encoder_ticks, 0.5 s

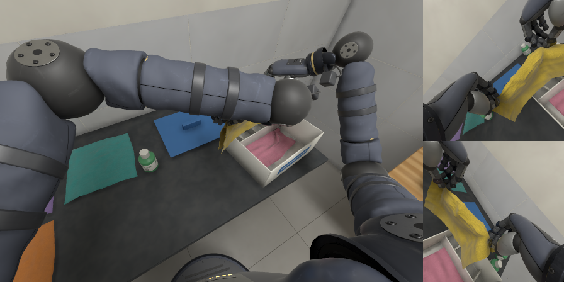R joints 35 42 7 104 74 -93 -27, 542 -326 273, 23 13 -96, 67 70 25, 0, tips 17 44 122, 21 58 125, 4 56 124, -12 54 122, -28 55 109. L joints 106 -16 -95 91 61 -107 113, 453 -160 274, 23 12 -97, -95 -19 -25, 0, tips 16 -42 123, 21 -55 126, 4 -53 124, -12 -49 122, -28 -51 109. Torso joints 698. Base. Head -15 50. Camera 125 -20 605, 62 -17 -77, -26 -97 0
2444,2523,2123,3234,2891,989,1737,0,17,44,122,21,58,125,4,56,124,-12,54,122,-28,55,109,3257,1860,967,3086,2741,829,3332,0,16,-42,123,21,-55,126,4,-53,124,-12,-49,122,-28,-51,109,698,0,0,2048,1876,2617

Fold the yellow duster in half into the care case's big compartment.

2444,2522,2121,3232,2886,992,1737,0,17,48,120,20,52,123,4,56,124,-13,54,122,-28,55,109,3256,1864,965,3089,2740,830,3334,0,17,-50,120,21,-47,122,4,-51,123,-12,-49,122,-28,-52,109,698,0,0,1901,1876,2617
